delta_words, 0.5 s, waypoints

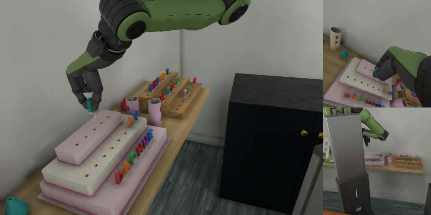R -171 239 463, -3 100 3, -89 -4 45, 0, tips 15 36 124, 16 57 125, 7 44 65, -10 43 57. Base. Camera 478, -2 48 88, 100 4 0

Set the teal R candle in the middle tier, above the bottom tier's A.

R right 1 down 68 tipaway 0t501506498i501494498m500500500r500500500 B500500500
